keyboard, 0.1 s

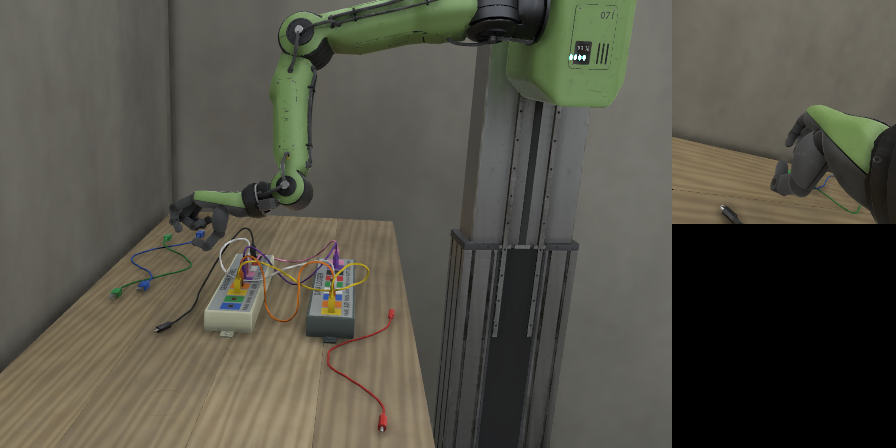R -265 378 1195, -56 82 -10, -81 -52 29, 14, tips 17 26 106, 17 68 108, 7 43 74, -10 40 66. Base. Camera 543, 1 27 96, 100 -4 0

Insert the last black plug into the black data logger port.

> r1
